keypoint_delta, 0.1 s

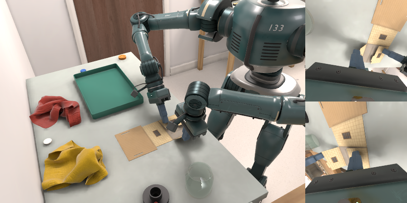R 13 655 740, 24 82 -52, -37 57 73, 0. L 78 614 606, -11 97 22, -44 -24 87, 0. Base. Camera 674, -3 61 80, 100 5 0

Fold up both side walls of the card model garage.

R500505499502499498498504505 L491502516500498505500499505 B500500500
